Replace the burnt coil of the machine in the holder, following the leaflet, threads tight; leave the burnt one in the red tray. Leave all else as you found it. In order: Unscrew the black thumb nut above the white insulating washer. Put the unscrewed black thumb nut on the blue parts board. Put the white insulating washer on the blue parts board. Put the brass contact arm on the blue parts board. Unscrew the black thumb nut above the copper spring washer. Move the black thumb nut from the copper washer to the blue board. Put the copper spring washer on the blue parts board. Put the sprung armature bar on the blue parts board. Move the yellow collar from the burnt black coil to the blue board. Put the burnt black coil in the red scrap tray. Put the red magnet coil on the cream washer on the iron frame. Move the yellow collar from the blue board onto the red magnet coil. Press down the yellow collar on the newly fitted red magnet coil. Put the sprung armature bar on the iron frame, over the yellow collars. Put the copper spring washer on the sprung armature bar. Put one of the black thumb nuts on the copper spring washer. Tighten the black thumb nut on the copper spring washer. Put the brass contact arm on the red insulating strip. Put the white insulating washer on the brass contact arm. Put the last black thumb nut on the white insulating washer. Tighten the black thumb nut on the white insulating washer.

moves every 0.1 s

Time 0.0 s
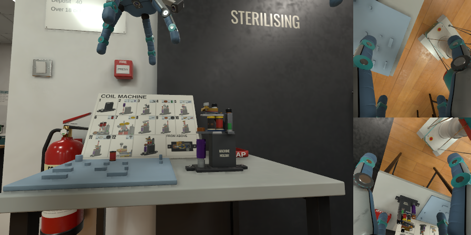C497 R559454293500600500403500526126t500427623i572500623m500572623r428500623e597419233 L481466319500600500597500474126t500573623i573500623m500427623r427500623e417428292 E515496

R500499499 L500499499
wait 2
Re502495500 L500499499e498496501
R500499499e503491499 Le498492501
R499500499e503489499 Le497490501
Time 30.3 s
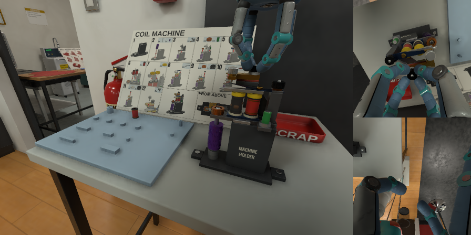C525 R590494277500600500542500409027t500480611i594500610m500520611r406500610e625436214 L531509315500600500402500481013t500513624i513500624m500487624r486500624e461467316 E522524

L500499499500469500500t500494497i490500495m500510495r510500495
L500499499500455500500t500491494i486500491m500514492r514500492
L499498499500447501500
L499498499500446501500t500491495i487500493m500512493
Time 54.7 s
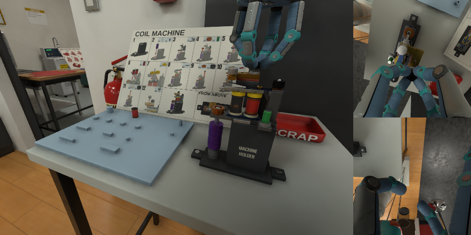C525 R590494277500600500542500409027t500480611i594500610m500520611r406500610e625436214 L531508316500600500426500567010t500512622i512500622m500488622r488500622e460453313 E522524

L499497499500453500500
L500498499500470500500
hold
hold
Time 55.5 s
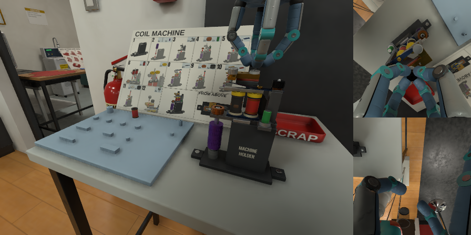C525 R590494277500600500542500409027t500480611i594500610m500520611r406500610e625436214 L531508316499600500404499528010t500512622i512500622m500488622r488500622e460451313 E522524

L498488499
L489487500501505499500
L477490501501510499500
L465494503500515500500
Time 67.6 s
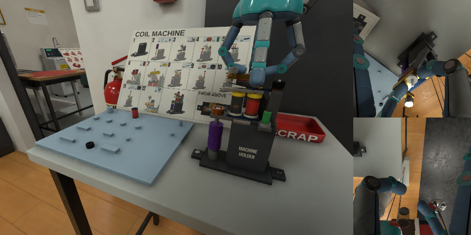C525 R590494277500600500542500409027t500480611i594500610m500520611r406500610e625436214 L531514316500600500592500462023t500518611i592500612m500482610r408500612e460462316 E522524

L500498499
Lm500499502
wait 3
Lt500499500m500501501
Lt500495500m500504500
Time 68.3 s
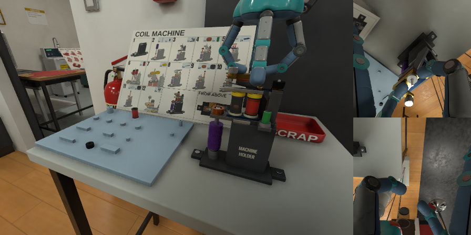C525 R590494277500600500542500409027t500480611i594500610m500520611r406500610e625436214 L531514316500600500592500462022t500518611i592500612m500483611r408500612e460462316 E522524

Lm500505500
Lt500496500m500505500
Lt500496500m500505500
Lt500496500m500504500
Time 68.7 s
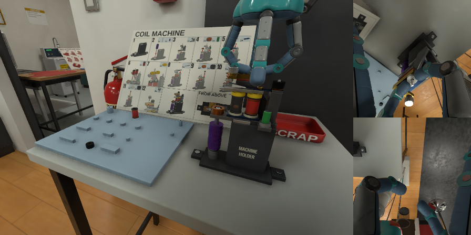C525 R590494277500600500542500409027t500480611i594500610m500520611r406500610e625436214 L531514316500600500592500462012t500513611i592500612m500487611r408500612e460462316 E522524

Lt500499499m500501499
Lt500497496i502500498m500505496r498500498
Lt500495495i499500501m500509494r501500501
Lt500494496i497500503m500509494r503500503
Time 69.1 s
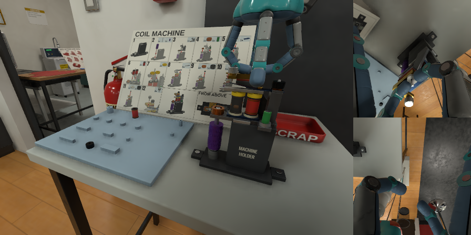C525 R590494277500600500542500409027t500480611i594500610m500520611r406500610e625436214 L531514316500600500592500462010t500512610i591500613m500489610r409500613e460462316 E522524

Li496500503r504500503
Li496500503r504500503
Li496500503m500509494r504500503
Lt500494496
L499496499
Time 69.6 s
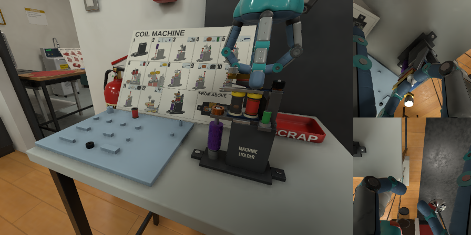C525 R590494277500600500542500409027t500480611i594500610m500520611r406500610e625436214 L531514316500600500592500462010t500512610i586500617m500489610r414500617e460462316 E522524

L499492499
L500486499
L500483500
L490484503m500507496
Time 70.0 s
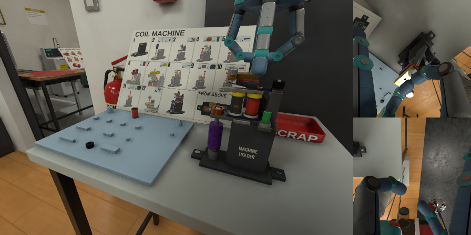C525 R590494277500600500542500409027t500480611i594500610m500520611r406500610e625436214 L531510316500600500592500462001t500508608i585500617m500494607r415500617e460460315 E522524

L475488508500499500500t500498500
L467496511500497500500t500504504i511500491m500494505r489500491
L478501507t500501502i510500492m500498503r490500492
Lt500502503i510500492m500495505r490500492
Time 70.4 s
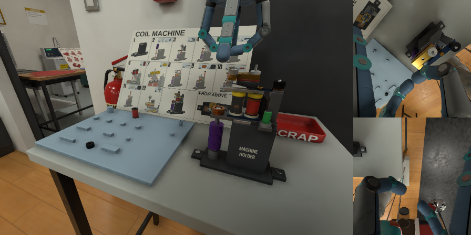C525 R590494277500600500542500409027t500480611i594500610m500520611r406500610e626436214 L521507319500600500593500465002t500509609i590500614m500493608r410500614e450459318 E522524

Lt500499500i505500495m500500501r495500495
Lt500500501i503500497m500498502r497500497
L499499499t500500501i502500498r498500498
L500498499t500504501m500495501
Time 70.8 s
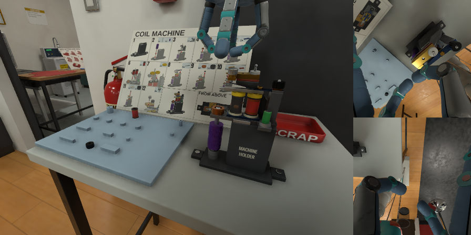C525 R590494277500600500542500409027t500480611i594500610m500520611r406500610e625436214 L521507319500600500593500464003t500509611i595500610m500492611r405500609e449459318 E522524

L508495496t500510501m500489501
L516492493500501500500t500509500
L521494491500502500500m500493500
L521500490500502500500
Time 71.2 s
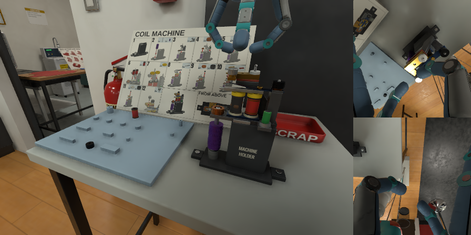C525 R590494277500600500542500409027t500480611i594500610m500520611r406500610e625436214 L527506317500600500593500463022t500518611i596500609m500482611r404500608e455458316 E522524

L515506493
L507509497
L502507498
hold
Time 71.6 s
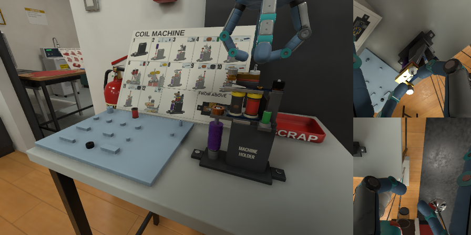C525 R590494277500600500542500409027t500480611i594500610m500520611r406500610e625436214 L531509315500600500593500462024t500519611i596500609m500481611r404500608e460460315 E522524

hold
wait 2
L499499500
L500501499
L500502499
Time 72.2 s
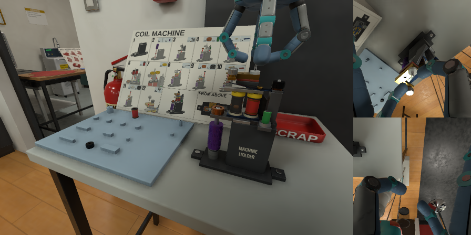C525 R590494277500600500542500409027t500480611i594500610m500520611r406500610e625436214 L531509316500600500593500462024t500519611i596500609m500481611r404500608e460460315 E522524

L500503499
L499504499
L499504499
L500503499
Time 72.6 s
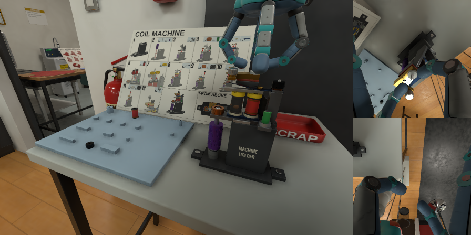C525 R590494277500600500542500409027t500480611i594500610m500520611r406500610e625436214 L531511315500600500593500462024t500519611i596500609m500481611r404500608e460461315 E522524

L500503499
L500504499
L500503499
L500503499
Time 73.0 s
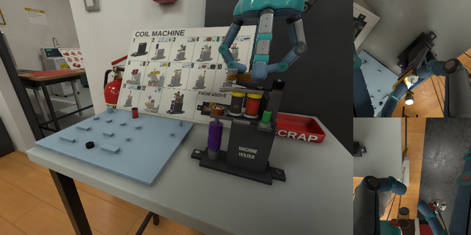C525 R590494277500600500542500409027t500480611i594500610m500520611r406500610e625436214 L531514315500600500593500462024t500519611i596500609m500481611r404500608e460462316 E522524

L499503499
L500498499
hold
L500498499
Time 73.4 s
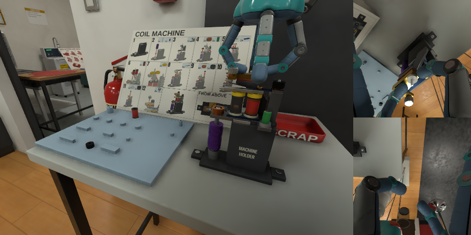C525 R590494277500600500542500409027t500480611i594500610m500520611r406500610e625436214 L531514315500600500593500462023t500519611i596500609m500482611r404500608e460462316 E522524

L499499499
hold
hold
Lt500497500m500502500
Lt500495500m500504500
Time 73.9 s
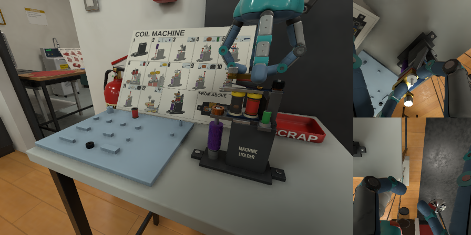C525 R590494277500600500542500409027t500480611i594500610m500520611r406500610e625436214 L531514315500600500593500462021t500517611i596500609m500482611r404500608e460462316 E522524

Lt500495500
Lt500496500m500504500
Lt500496500m500504500
Lt500496500m500504500
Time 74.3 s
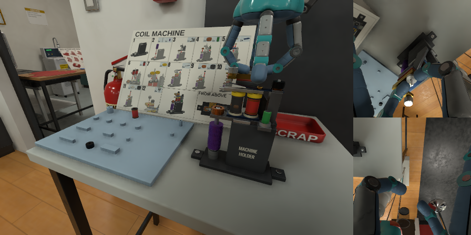C525 R590494277500600500542500409027t500480611i594500610m500520611r406500610e625436214 L531514315500600500593500462013t500513611i596500609m500486611r404500608e460462316 E522524

Lt500501500m500504501
Lt500498498m500502498
Lt500496496i496500503m500505496r504500503
Lt500496497i495500504m500503497r505500504
Lt500495498i495500504m500504498r505500504
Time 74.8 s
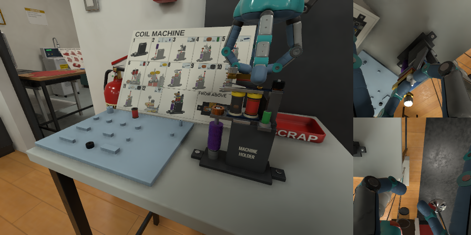C525 R590494277500600500542500409027t500480611i594500610m500520611r406500610e625436214 L531514315500600500593500462009t500511610i594500610m500489610r406500610e460462316 E522524

Li496500503r504500503
Lt500496498i495500504m500506497r505500504
Lt500495497i494500504m500507496r506500504
Li494500504m500509495r506500504
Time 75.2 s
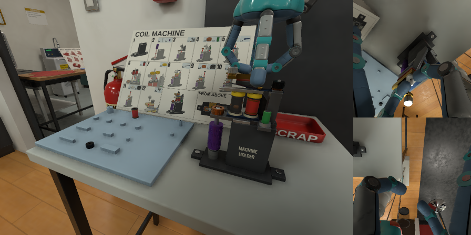C525 R590494277500600500542500409027t500480611i594500610m500520611r406500610e625436214 L531514315500600500593500462009t500511611i588500615m500488610r412500615e460462316 E522524

Lt500494496i494500504m500509494r506500504
L499498499i494500503m500510494r506500503
L499497499i494500503m500510493r506500503
L499495500i494500503r506500503
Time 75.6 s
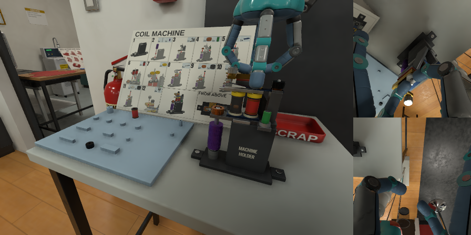C525 R590494277500600500542500409027t500480611i594500610m500520611r406500610e625436214 L531514315500600500593500462009t500511611i581500619m500488611r419500619e460462316 E522524

L499493500
L499494499t500493495i496500502r504500502
hold
hold
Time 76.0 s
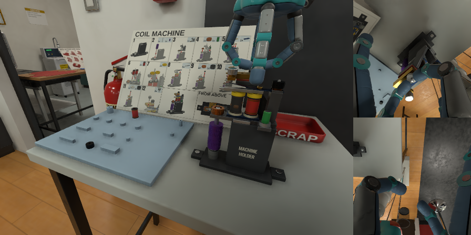C525 R590494277500600500542500409027t500480611i594500610m500520611r406500610e625436214 L531512315500600500593500462009t500511611i576500621m500489610r424500621e460461316 E522524

L500491500
L498484500
L487485504
L475490508500499500500
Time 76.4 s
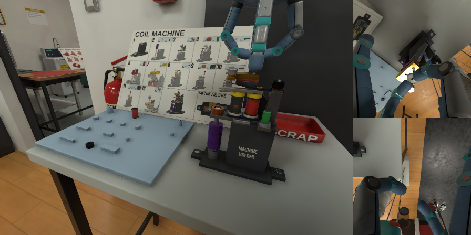C525 R590494277500600500542500409027t500480611i594500610m500520611r406500610e625436214 L529508316500600500593500462009t500511611i576500622m500489610r424500621e457459316 E522524

L463500513500497499500
L456509516500496500500
L452520517500496500500
L452529517500495500500
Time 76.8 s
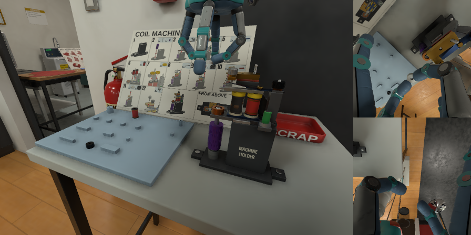C525 R590494277500600500542500409027t500480611i594500610m500520611r406500610e625436214 L511512323500600500594500467009t500511611i576500622m500489610r424500621e439461320 E522524

L455538515500494500500
L462543513500494501500
L471547509500495501500
L480548506500496500500
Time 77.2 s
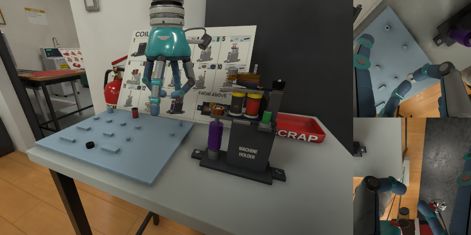C525 R590494277500600500542500409027t500480611i594500610m500520611r406500610e625436214 L495528329500600500597500474009t500511611i576500622m500489610r424500621e424471321 E522524

L488543503500497500500
L494536501500498500500
L499527500
L500519499
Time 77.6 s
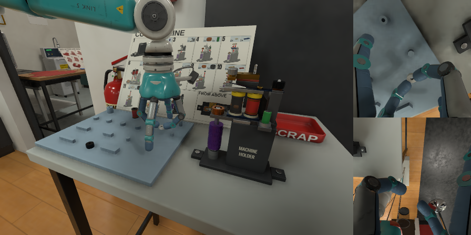C525 R590494277500600500542500409027t500480611i594500610m500520611r406500610e625436214 L491546330500600499598500478009t500511611i576500622m500489610r424500621e421480321 E522524

L500509499
hold
hold
Lt500494495m500508495
L499499500t500495496m500506496
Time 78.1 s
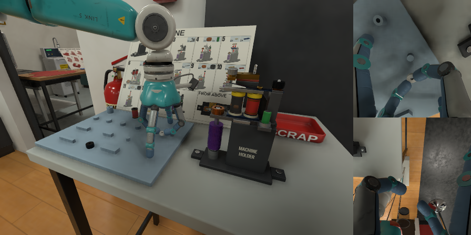C525 R590494277500600500542500409027t500480611i594500610m500520611r406500610e625436214 L491550330500600500598500478009t500511611i576500622m500489610r424500621e422481321 E522524

L499500500t500496497m500504497
L500502499i501500500m500503498r499500500
L500503499t500497498i503500499r497500499
L500503499i505500498m500503498r495500498
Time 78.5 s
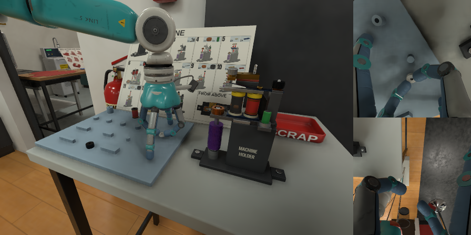C525 R590494277500600500542500409027t500480611i594500610m500520611r406500610e625436214 L491551330500600500598500478009t500511611i576500621m500488611r424500621e422482321 E522524

L500503499t500498499i506500497m500502499r494500497
L499504499i506500497r494500497
L499504500i506500497r495500497
L500498500500500500500t500499499i505500497r496500497
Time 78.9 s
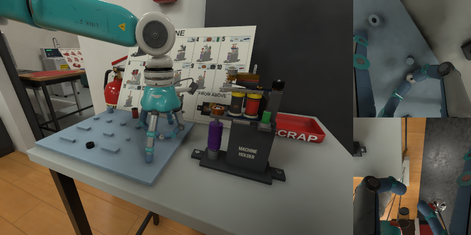C525 R590494277500600500542500409027t500480611i594500610m500520611r406500610e625436214 L491553330500600500598500478009t500511611i584500618m500488611r416500618e422483321 E522524

Li503500498r496500498
L500498499i504500497r497500498
Lt500498499i502500498
Lr497500497
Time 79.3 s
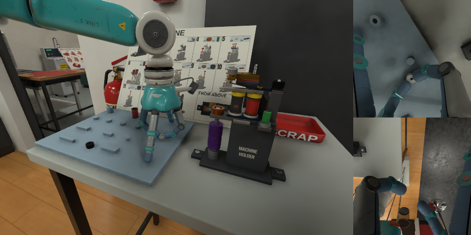C525 R590494277500600500542500409027t500480611i594500610m500520611r406500610e625436214 L491552330500600500598500478009t500511611i588500615m500488611r413500616e422482321 E522524

hold
Lr496500497
L499500499t500499500m500501500r499500499
L499502499t500501500m500499500r501500501
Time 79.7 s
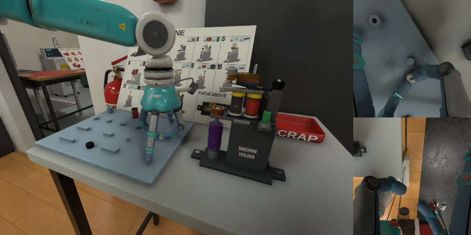C525 R590494277500600500542500409027t500480611i594500610m500520611r406500610e625436214 L491553330500600500598500478009t500510611i588500615m500488611r414500617e422483320 E522524

Lt500502500m500498500
Lt500504500m500496500
L500492500t500505500m500495500
L500485500t500506500i504500498m500495500r495500496
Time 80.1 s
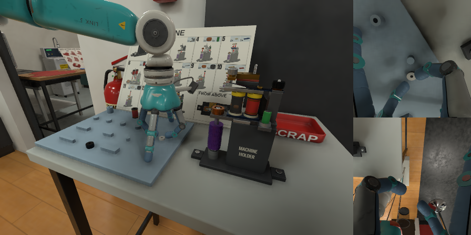C525 R590494277500600500542500409027t500480611i594500610m500520611r406500610e625436214 L491551330500600500598500478017t500515611i588500614m500484611r414500617e422482320 E522524

L499483499i505500496
L499485499i506500496r496500497
L500491500i504500496r492500493
L500496500i503500497
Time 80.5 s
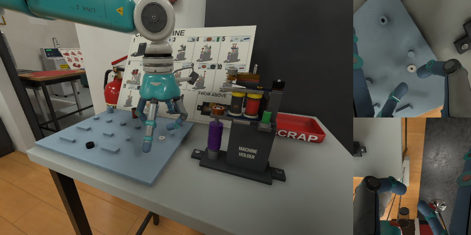C525 R590494277500600500542500409027t500480611i594500610m500520611r406500610e625436214 L491547330500600500598500478023t500518611i594500610m500482611r411500614e421479321 E522524

Li502500498
hold
Lt500501500r495500496
Lt500506504i498500502m500494505r498500498
Lt500521513i491500508m500479513r505500504
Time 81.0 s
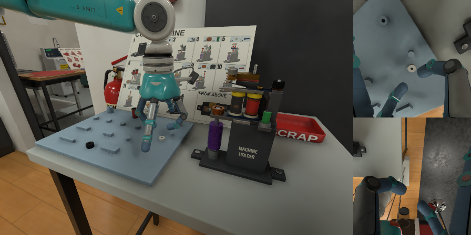C525 R590494277500600500542500409027t500480611i594500610m500520611r406500610e625436214 L491547330500600500598500478026t500520612i596500609m500481612r407500611e421479321 E522524

Lt500536514i483500512m500464514r515500510
Lt500542508i479500513m500457508r519500511
Lt500534500m500464500
Lt500520497i491500504m500478497
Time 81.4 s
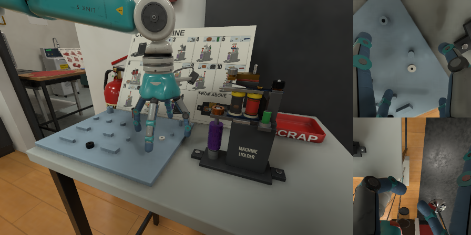C525 R590494277500600500542500409027t500480611i594500610m500520611r406500610e625436214 L491547330500600500598500478103t500559626i579500621m500443626r422500621e421479321 E522524

hold
hold
L500485499500506500500t500497499i496500500m500502499r504500500
L501471498500513500500t500488500i488500500m500511500r512500500
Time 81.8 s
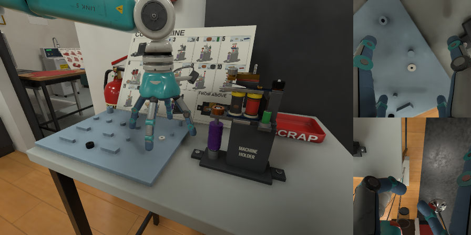C525 R590494277500600500542500409027t500480611i594500610m500520611r406500610e625436214 L491544330500600500597500475126t500571624i572500623m500429623r428500623e421478320 E522524

L503466498500517500500i488500500m500511500r512500500
L505467497500520500500t500490500i489500500m500511500r511500500
L508467497500524500500t500494499i489500499m500511499r511500499
L510468496500526500500t500495500i489500500m500511500r511500500
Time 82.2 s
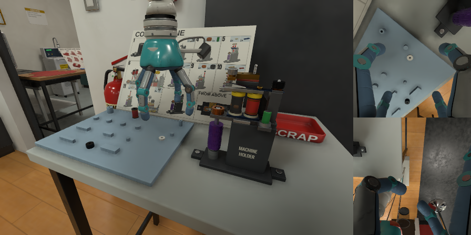C525 R590494277500600500542500409027t500480611i594500610m500520611r406500610e625436214 L492532329500600500587500451104t500559624i559500624m500441624r441500623e422471321 E522524

L512469494500528500500t500495500i489500500m500511500r511500500
L514470494500529500500t500494500i488500500m500512500r512500500
L516471494500530499500t500493500i488500500m500512500r512500500
L518473492500530499500t500492500i488500500m500512500r512500500
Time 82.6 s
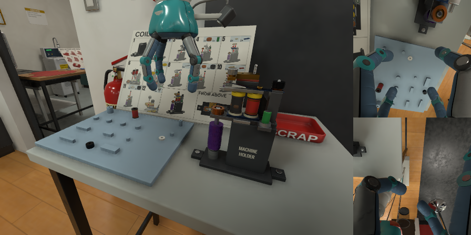C525 R590494277500600500542500409027t500480611i594500610m500520611r406500610e625436214 L499517327500600500554500416081t500551623i543500623m500456623r456500623e428466321 E522524

L520475491500530500500t500491500i495500500m500505500r505500500
L523476491500530500500t500491500i495500500m500505500r505500500
L524479491500529500500t500490500i496500500m500504500r504500500
L525482490501529500500t500498499i495500499m500505499r505500499
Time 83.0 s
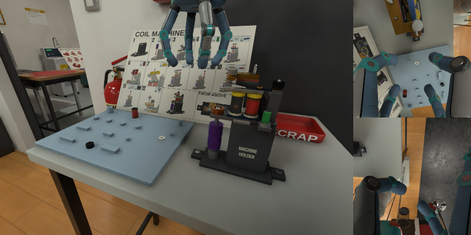C525 R590494277500600500542500409027t500480611i594500610m500520611r406500610e625436214 L509508324500600500512500401063t500540624i536500623m500463623r463500623e438462320 E522524

L527484489501527499500t500499499i494500499m500507499r507500499
L528487488500524499500t500499500i499500500m500501500r501500500
L529491488500521500500t500495500i497500500m500502500r502500500
L528496489500518500500t500498500i502500500m500498500r498500500
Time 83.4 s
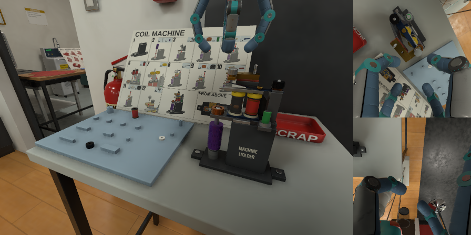C525 R590494277500600500542500409027t500480611i594500610m500520611r406500610e625436214 L522502319500600500474500403056t500537623i532500623m500467623r467500623e451460318 E522524

L520504492500513500500t500498500i498500500m500502500r502500500
L510511495500507500500t500498500i502500500m500498500r498500500
L503508498
L500502499
